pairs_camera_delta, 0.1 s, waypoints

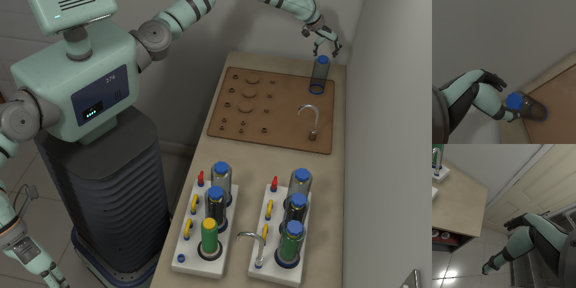R -323 258 818, 0 67 74, 74 50 -45, 81, tips 13 -10 103, 18 89 104, 3 90 105. L 396 -328 1519, 0 67 74, -100 -3 3, 54, tips 13 -6 104, 18 -73 106, 3 -73 105. Base. Camera 1906, 0 -67 -74

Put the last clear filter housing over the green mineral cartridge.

R: position x=+0 y=+0 z=+0 rotation rx=+0.0 ry=+0.0 rz=+0.0 | L: position x=-2 y=+13 z=+15 rotation rx=-0.2 ry=+0.4 rz=+0.8 grip=+1 thumb thumb_x=+0 thumb_y=+0 thumb_z=+0 index index_x=+0 index_y=+0 index_z=+0 middle middle_x=+0 middle_y=-1 middle_z=+0 | base forward=+0 left=+0 turn_left=+0.0
